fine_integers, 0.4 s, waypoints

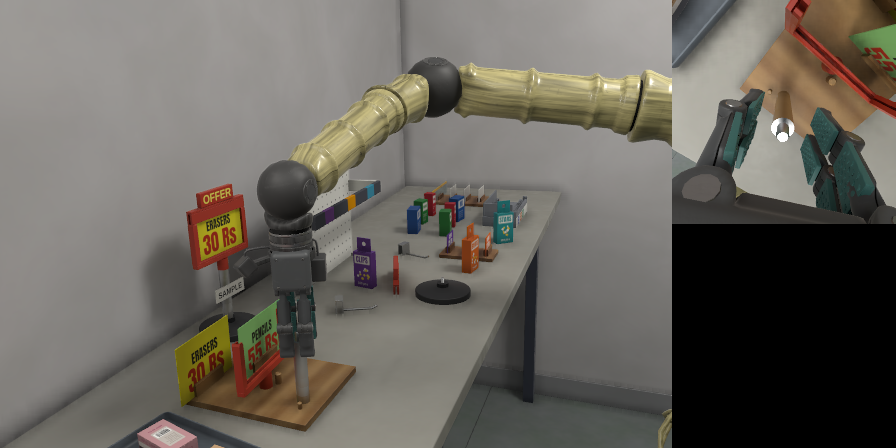R 783 163 121, 0 0 -100, 15 -99 0, 50. Base. Camera 547 1018 539, 18 -95 -26, -98 -18 -6
78254,16250,12128,-31316,-2436,-30,4975,0,0,0

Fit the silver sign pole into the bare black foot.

78271,16373,9968,-31305,-2432,-66,4977,2,0,0
